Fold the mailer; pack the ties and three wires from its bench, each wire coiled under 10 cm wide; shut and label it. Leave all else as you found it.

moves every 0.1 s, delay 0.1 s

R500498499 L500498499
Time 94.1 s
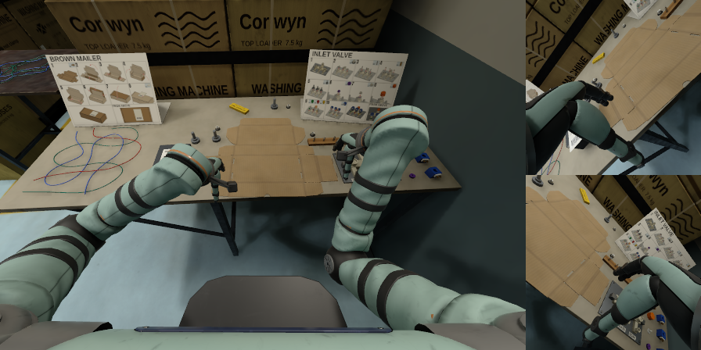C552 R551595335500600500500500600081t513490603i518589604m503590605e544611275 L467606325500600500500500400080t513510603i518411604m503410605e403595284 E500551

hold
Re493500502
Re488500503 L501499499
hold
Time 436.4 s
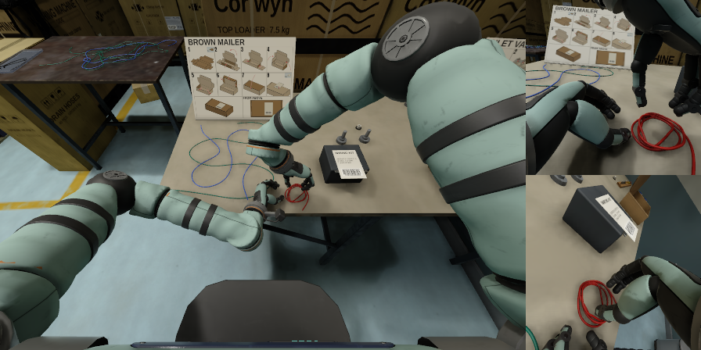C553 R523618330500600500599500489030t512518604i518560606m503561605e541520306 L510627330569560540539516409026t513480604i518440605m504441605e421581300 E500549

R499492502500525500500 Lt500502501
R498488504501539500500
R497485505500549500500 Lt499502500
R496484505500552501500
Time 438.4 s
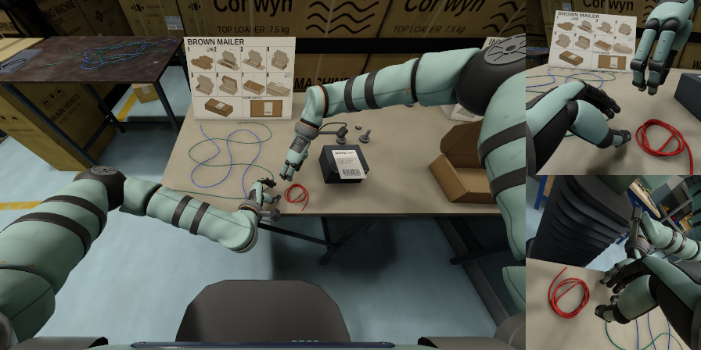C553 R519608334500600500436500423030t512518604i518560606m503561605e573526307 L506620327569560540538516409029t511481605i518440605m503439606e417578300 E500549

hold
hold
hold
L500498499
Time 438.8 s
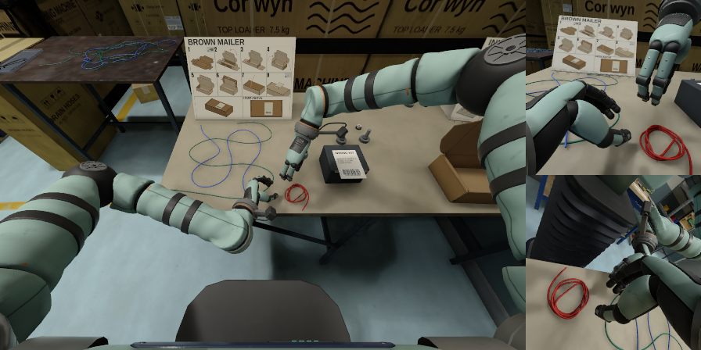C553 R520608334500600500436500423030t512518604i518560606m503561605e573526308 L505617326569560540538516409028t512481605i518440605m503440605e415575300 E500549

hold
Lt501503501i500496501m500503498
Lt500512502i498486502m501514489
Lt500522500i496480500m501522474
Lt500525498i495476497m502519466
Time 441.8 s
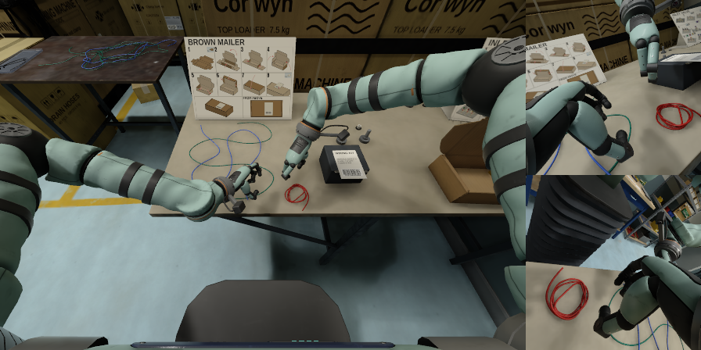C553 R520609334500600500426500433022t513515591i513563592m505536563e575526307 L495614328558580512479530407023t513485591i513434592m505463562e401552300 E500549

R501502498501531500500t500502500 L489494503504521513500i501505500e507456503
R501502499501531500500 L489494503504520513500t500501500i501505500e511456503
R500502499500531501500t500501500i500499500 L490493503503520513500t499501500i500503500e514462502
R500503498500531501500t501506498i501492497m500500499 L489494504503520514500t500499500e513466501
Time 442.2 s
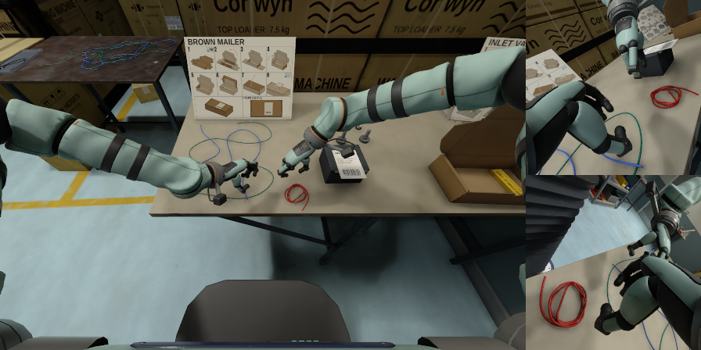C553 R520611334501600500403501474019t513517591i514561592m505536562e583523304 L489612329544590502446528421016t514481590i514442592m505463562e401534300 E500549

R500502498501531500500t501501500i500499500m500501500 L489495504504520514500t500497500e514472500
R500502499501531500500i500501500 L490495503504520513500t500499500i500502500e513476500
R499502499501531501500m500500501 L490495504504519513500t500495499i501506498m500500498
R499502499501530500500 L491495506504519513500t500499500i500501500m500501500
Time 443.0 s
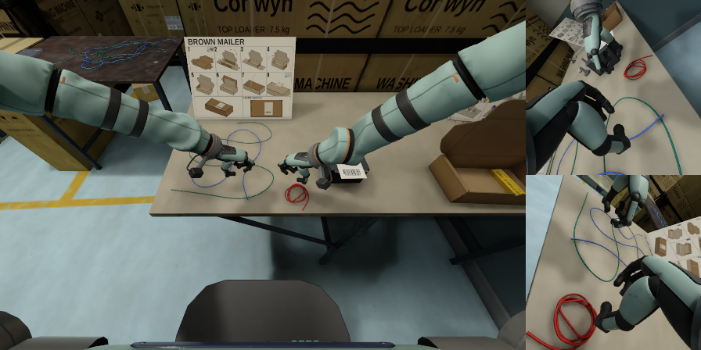C553 R520614334499600499422500563018t514518591i514560591m505536563e577511301 L481610336504600499405504470012t514478590i514444591m505464562e409520301 E500549

L501499501501504502500
R500498499501501500500
R500498498
hold
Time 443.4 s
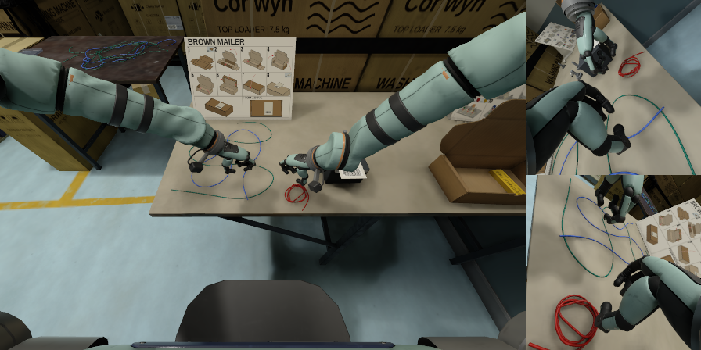C553 R520615334500600500430500571018t514518591i514560591m505536563e573509301 L481611337500600500403500477012t514478590i514444591m505463562e410522302 E500549

hold
hold
L501499499
L502499499
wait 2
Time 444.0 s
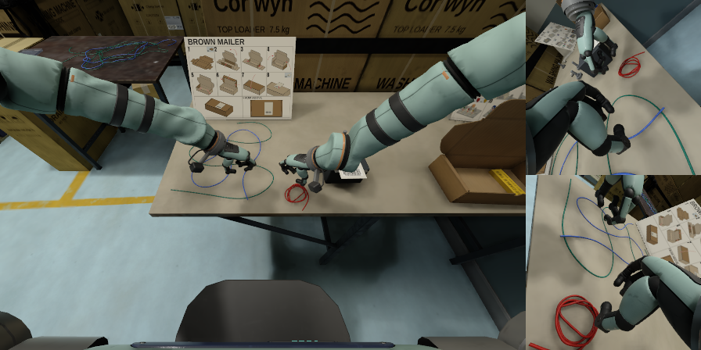C553 R520615334500600500429500571018t514518591i514560591m505536563e573509301 L481611337500600500403500477012t514478590i514444591m505463562e410522302 E500549

hold
R500508499 L501510496500498500500
R499517500 L503523493500496500500
R500520500 L504528493500496500500
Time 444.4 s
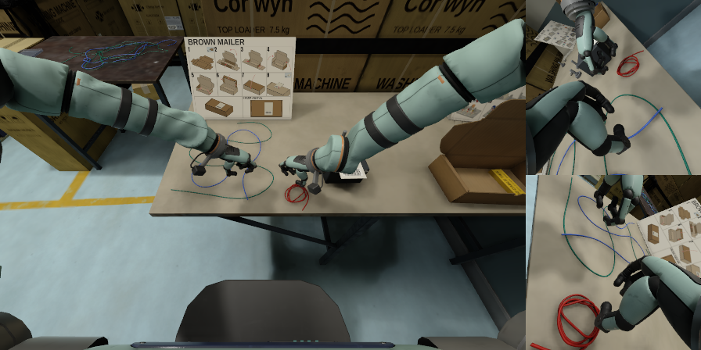C553 R520617334500600500429500571018t514518591i514560591m505536563e573511302 L482614336500600500403500475012t514478590i514444591m505463562e411522303 E500549

R500520499 L504526493500496500500
R500518499 L502522495
R500516498 L501518497
R500515498500500500500 L500516498
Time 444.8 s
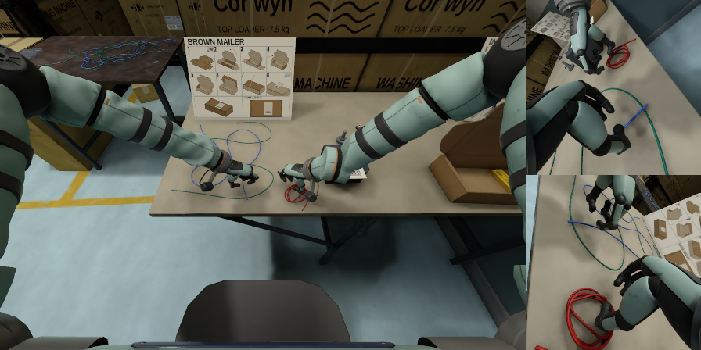C553 R519626334500600500429500571018t514518591i514560591m505536563e574519305 L483626334500600499404500471012t514478590i514444591m505463562e416527306 E500549

R500513499 L499515499
R500507499 L500509499
hold
hold
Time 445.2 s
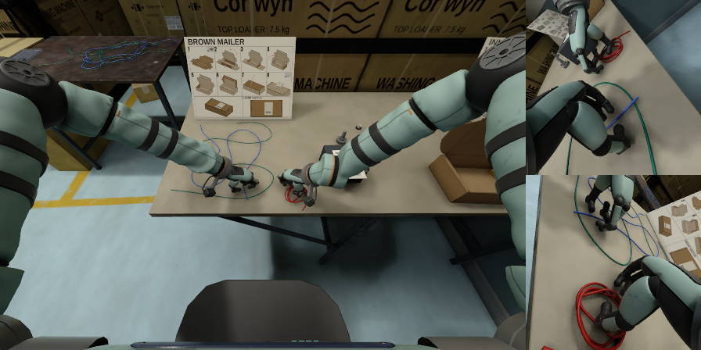C553 R519631334500600500429500571018t514518591i514560591m505536563e574525307 L483631334500600499404500471012t514478590i515444591m505463562e417532307 E500549

Rt500503500i500498501 Lt501498500i500502501
Rt500505500i500496501 Lt501495500i500504501
hold
Ri500495500 Li500504500
R500500499t500502500i500495500 Lt500498500i501505500
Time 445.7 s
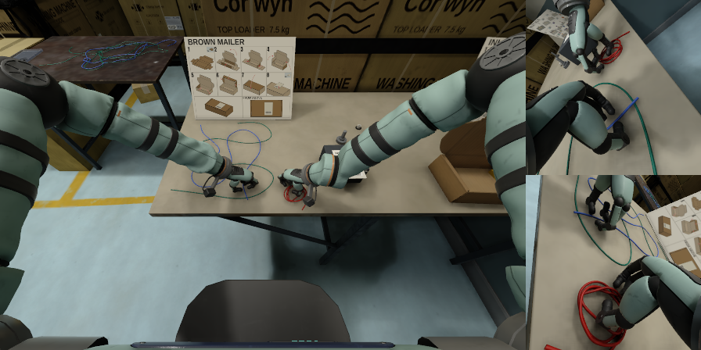C553 R519631334500600500429500571012t514522591i514557591m505536562e574525307 L483631334500600499404500471006t515474590i515447591m505463562e417532307 E500549

Rt500502500i500495500 Lt500498500
Rt500502500i500495501 Li501504500
Rt501503500i501496501 Lt500498501i500504501
Rt501503500i501495501 Lt500497501i500504501
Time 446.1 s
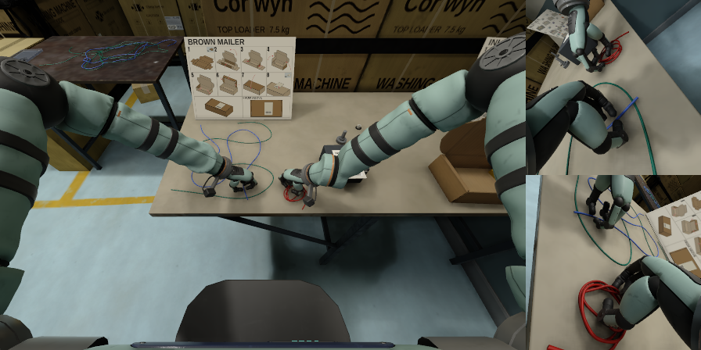C553 R519631334500600500429500571008t514524591i515552591m505536562e574525307 L483631334500600499404500471002t515472590i516452591m505463562e418532307 E500549

Rt501503500i501495500 Lt500497500i500504500
Rt500503500i500495500 Lt500496500i501504500
Rt500503500i500495500 Lt500496500i501504500
Rt500503500i500496500 Lt500496500i501504499
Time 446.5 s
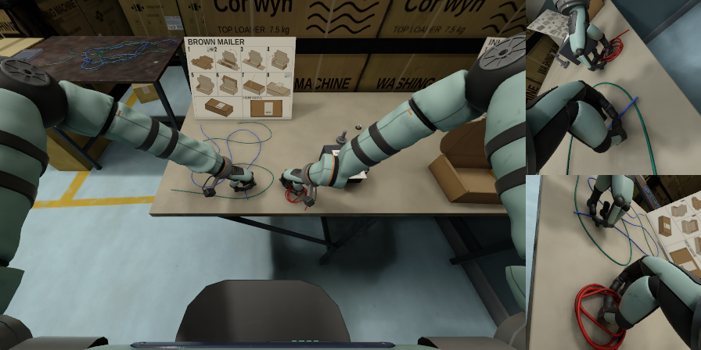C553 R519631334500600500429500571001t515527591i516546591m505536562e574525307 L483631334500600499404500471000t515469591i516456591m505463562e418532307 E500549

Rt500504500i501496500 Lt499496500i500504499
Rt500504500i501496500 Lt500499499i500501499
Rt500505500i501496499 Lt500497498i500504498m500500499
Ri500495499 L500500499t500494496i501506496m500500497
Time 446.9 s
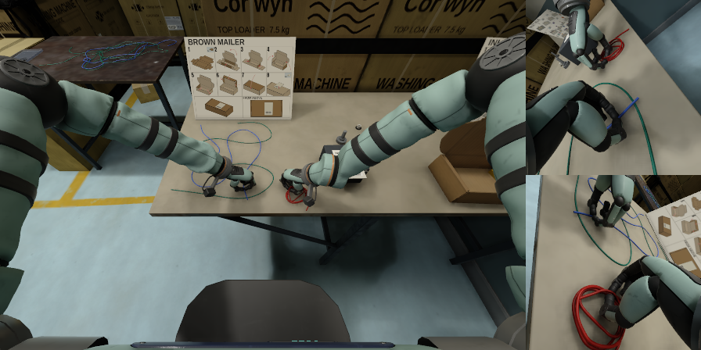C553 R519631334500600500429500571000t515530591i517543592m505536562e574525307 L483631334500600499404500471000t515468591i516457592m505463562e417532307 E500549

Rt500503498i500497498
Rt500505497i500495497m500500498 Lm500500497
Rt501507496i502494496m500500497 Lm500500497
hold
Rm500500497 Lm500500497
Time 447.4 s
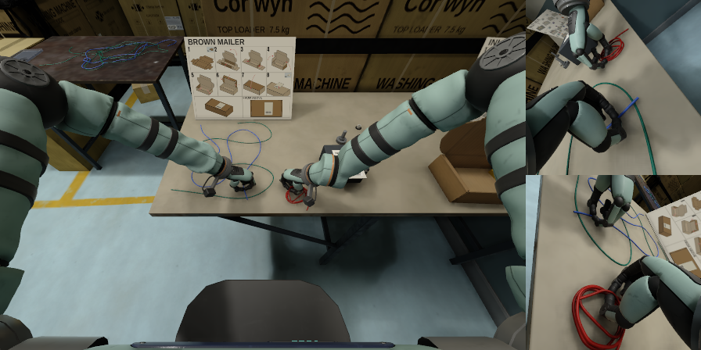C553 R519631334500600500429500571000t515530591i518543592m505536560e574525307 L483631334500600499404500471000t515468591i516457591m505463558e417532307 E500549

Rm500500497
Ri497495497 Lm500500498
Rm500500497 Lm500500498
Lm500500498
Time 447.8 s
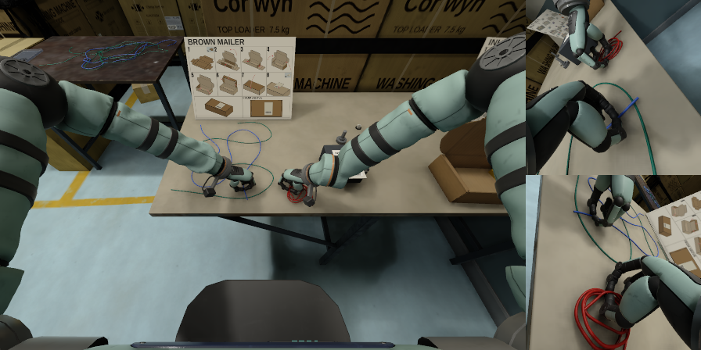C553 R519631334500600500429500571000t515530591i520542592m505536557e574525307 L483631334500600499404500471000t515468591i516457591m505463555e417532307 E500549

Rm500500497
Lm500499498
R500497500m500501498 L500497499
R500494500 L500494499
R500489499 L500489499
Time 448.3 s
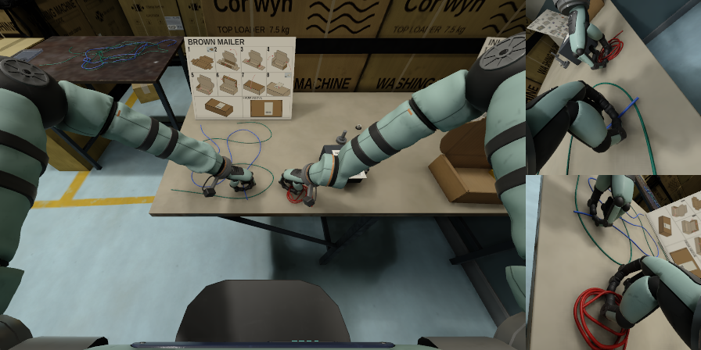C553 R519631334500600500429500571000t514530591i518543592m505537554e574525307 L483631334500600499404500471000t515468591i516457591m505462553e417532307 E500549

R500483499m500501499 L500485499
R500477498 L500486498
R500470498e497472491
R500474499e495476492
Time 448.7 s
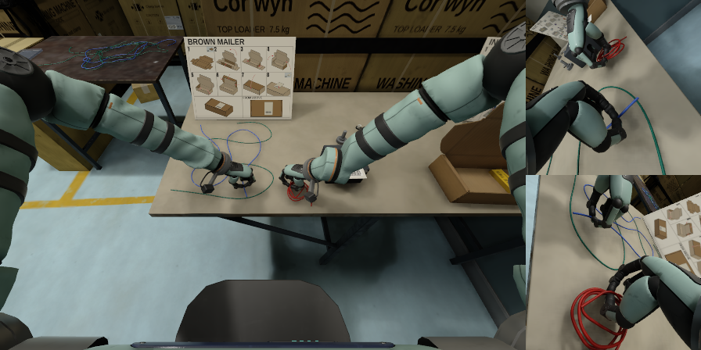C553 R519624334500600500429500571000t514530591i518543592m505538553e574519305 L483626334500600500404500471000t515468591i516457591m505462552e417528306 E500549

R500487500
hold
hold
L501498499
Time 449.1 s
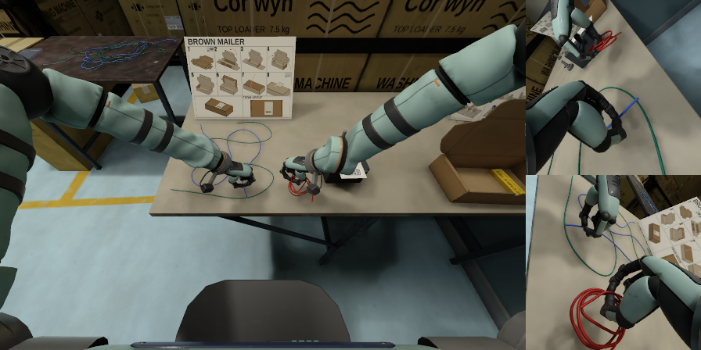C553 R519618334500600500429500571000t514530591i518543592m505538552e574512303 L483626334500600499404500471000t515468591i516457591m505462552e417528306 E500549

R500498498
hold
L500498498
hold
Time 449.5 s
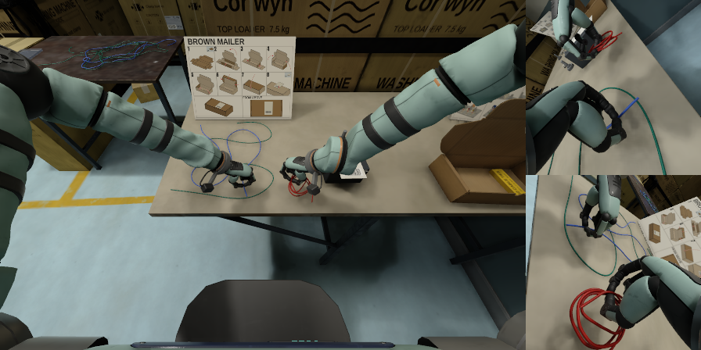C553 R519617334500600500429500571000t514530591i518543592m505538552e573512303 L483626334500600499404500471000t515468591i516457591m505462552e417528306 E500549

L500498499
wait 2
R500476499
R502454499500501500500
R510448497500505500500
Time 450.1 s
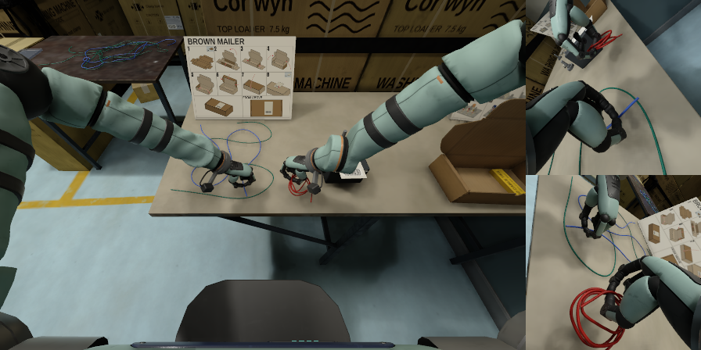C553 R519614334500600500429500571000t514530591i518543592m505538552e573508301 L483625334500600499404500471000t515468591i516457591m505462552e417527306 E500549

R521454495500510500500
R535468494500514500500e524475472
R543482494500516500500e540494477
R530493496499511499500e529502487
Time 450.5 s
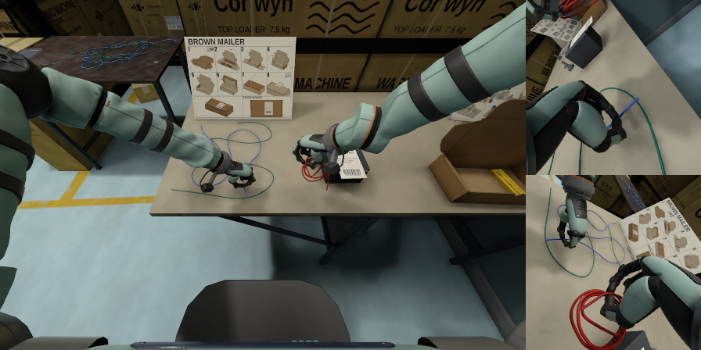C553 R529595333499600501439499579000t514530591i518543592m505538552e580493289 L483625334500600499404500471000t515468591i516457591m505462552e417528306 E500549

R511498498499504499500e508502496 Le496505499
R501499499e499500500 Le492509499
Le488512498
Le484518497
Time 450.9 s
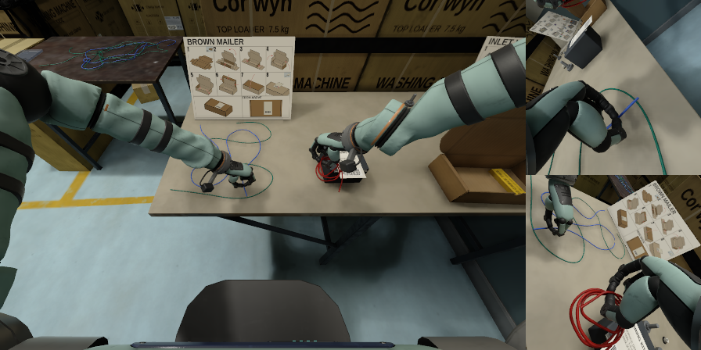C553 R536594332500600500447500585000t514530591i518543592m505538552e586493285 L483625334500600499404500471000t515468591i516457591m505462552e414529306 E500549

R506497498500502500500 L501499498501497501500e485519497
R525494495500509500500e526506487 L508499496500491501500e494513500
R542492493500515500500e546513475 L515498494500485500500
R551492492500518500500e550517468 L519497494500482500500
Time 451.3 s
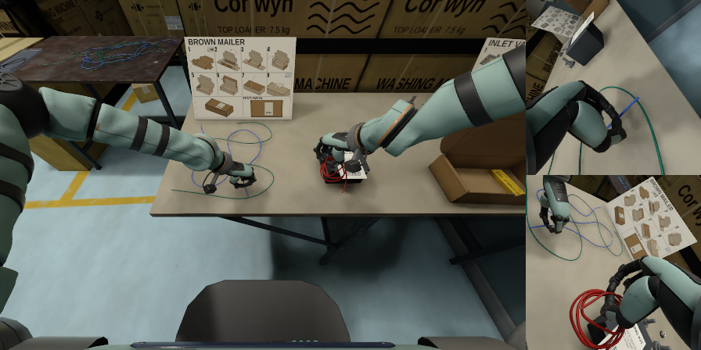C553 R541593331500600500453500588000t514530591i518543592m505538552e593494282 L484626334499600499406499465000t515468591i516457591m505462552e411535305 E500549

R553493492500519500500e546520464 L518497495501480499500
R552494495500519499500e540522464 L517497495501480499500
R550496498500519499500e535526465 L516497496501481499500
R551497500500519499500e530528467 L515498498501481500500
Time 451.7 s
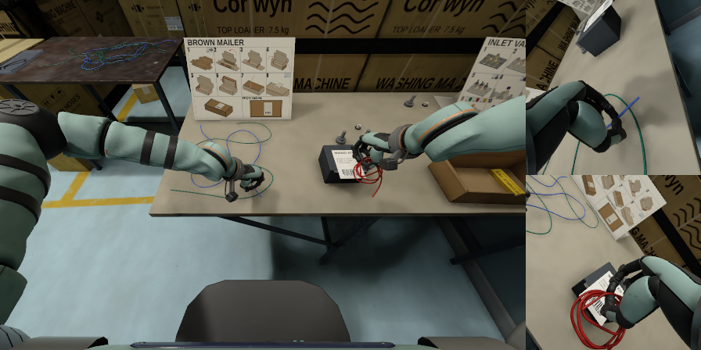C553 R563591329499600500478500598000t514530591i518543592m505538552e613503266 L491625332500600499420499440000t515468591i516457591m505462552e408547305 E500549

R552499501499519499500e525529470 L516499497500481500500
R553498502500519499500e519526473 L517498497500481500500
R553499502500519499500e514522477 L517499498500481500500
R552498502500519499500e509516481 L517499498501481500500
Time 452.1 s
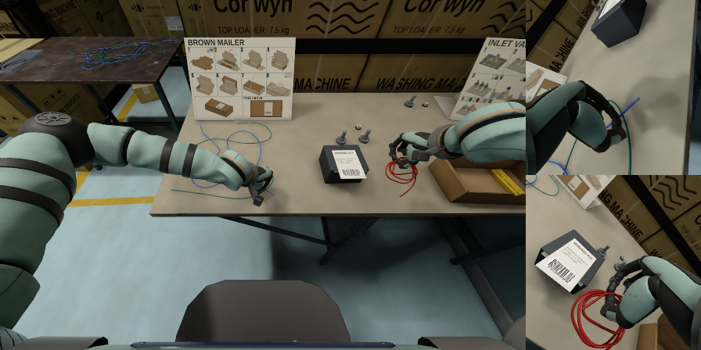C553 R585590330499600500506500600000t514530591i518543592m505538552e625516252 L499625331500600499440499420000t515468591i516457591m505462552e416553307 E500549

R552498503500519499500e506511486 L516500498501481500500
R551497503500519499500 L516499499500481500500
R551498502500519499500 L516499500500481500500
R551498502501519499500 L516500499501481500500
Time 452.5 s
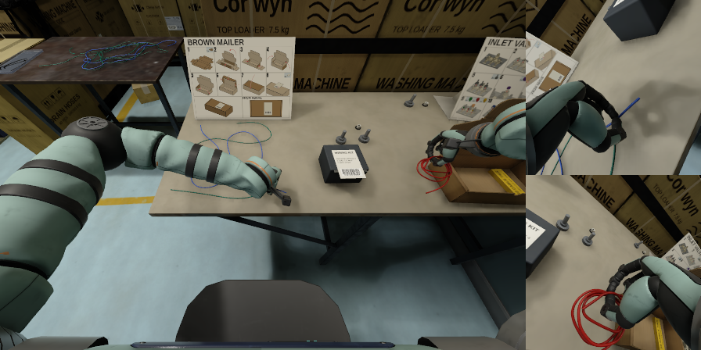C553 R608590331499600499534501594000t514530591i518543592m505538552e628521244 L506625331500600499466499406000t515468591i516457591m505462552e427557310 E500549

R552498503501519499500 L517500499501483500500
R552499503500520499500 L522500500500488500500
R551500503500519499500 L528500500500492500500
R551501504500516498500 L532500500e536502496
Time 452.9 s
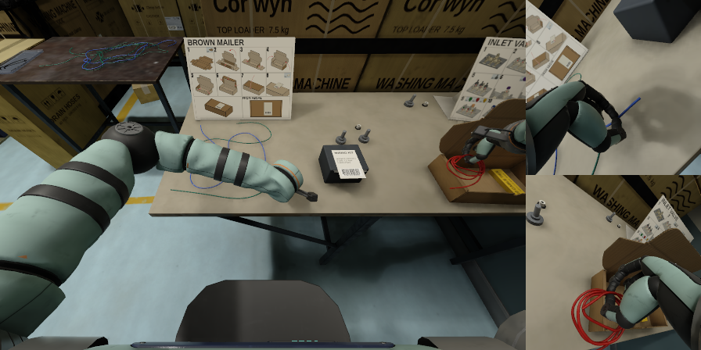C553 R631591333499600499560501580000t514530591i518543592m505538552e628522244 L515626332500600499490499401000t515468591i516457591m505462552e440559310 E500549

R551502504501512498500 L530501500e533502495
R552502504501506499500 L518507500
R547501503 L505512499
R527498502 L499508498
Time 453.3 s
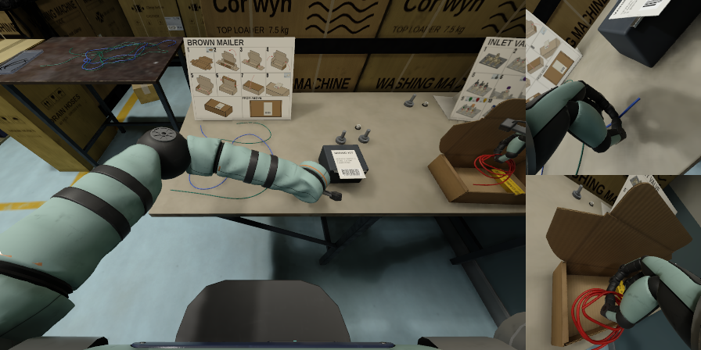C553 R654593335499600500573501569000t514530591i518543592m505538552e627522249 L527628332499600499494499400000t515468591i516457591m505462552e453561308 E500549

R507497500
hold
hold
hold
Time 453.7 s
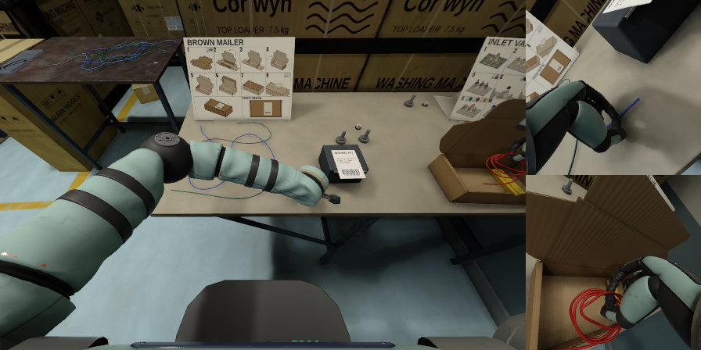C553 R661593335499600500573500569000t514530591i518543592m505538552e627523251 L527630332500600500493500400000t515468591i516457591m505462552e453563307 E500549

hold
L498499500
hold
hold
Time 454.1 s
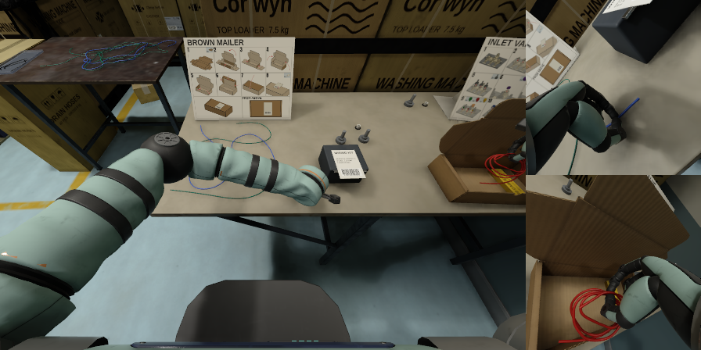C553 R662593335500600500573500569000t514530591i518543592m505538552e627523251 L527630332500600500493500400000t515468591i516457591m505462552e453563307 E500549

hold
R499500500
R506511505t502511495i500491494m500499501 Lt501490495i502509494m500500501
R513523510t503516491i501486490e497513525 Lt502485491i503514490
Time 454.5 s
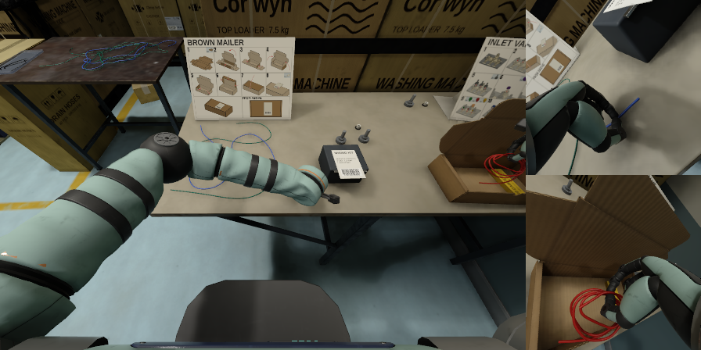C553 R662594336500600500573500569000t514530591i518543592m505538552e627523252 L527630332500600500493500400000t515468591i516457591m505462552e453563308 E500549

R516529512t503517489i502485488 L499499500t502483490i503515489
R516531512t504517489i503484487
R513532510
R509533506m500501499 Lt502484489i503515488m500500499
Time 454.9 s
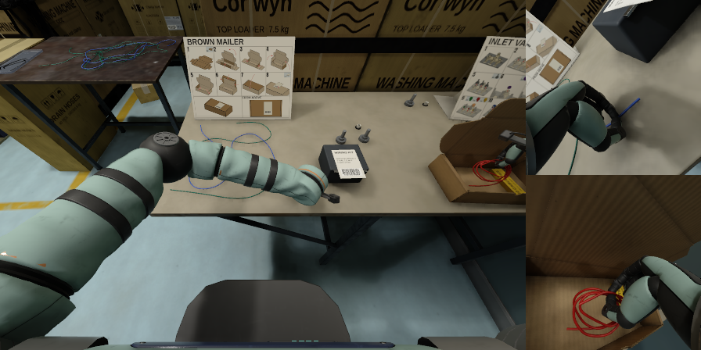C553 R669607341499600500573501569000t513531591i516542592m505537553e625529262 L526630332500600500493500400000t515467591i516458591m505462553e453563307 E500549

R505534503
R501534500
R499527499
R498518499
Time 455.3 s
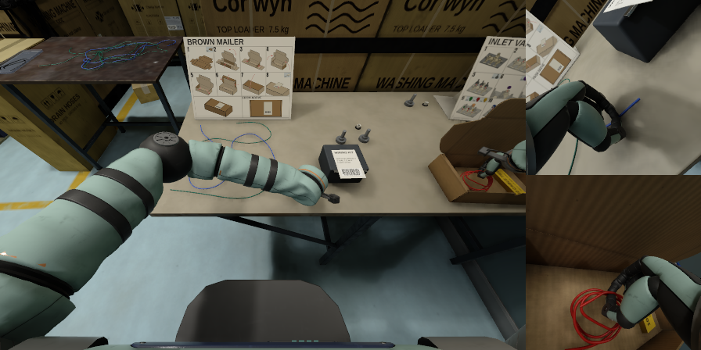C553 R671623343499600500573501569000t513531590i516542592m505538552e623540271 L526630332500600500493500400000t515467591i516458591m505462552e453563307 E500549

R498513499
R498510499i503485488 Li503515489
R499505498t503511494i502492493m500499502 Lt501491494i502507493m500500502
Rt501499498i499506498m500500505 Lt499506499i499491499m500502506
